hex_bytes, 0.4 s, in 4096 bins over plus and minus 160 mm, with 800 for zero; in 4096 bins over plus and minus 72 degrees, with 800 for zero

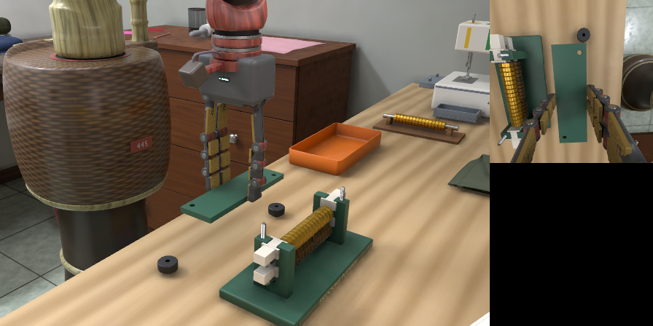R -10 280 616, 0 100 1, -81 -1 59, 51. Camera 383, 0 38 93, 100 -1 0

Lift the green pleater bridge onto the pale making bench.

80183FB56800800800ADA
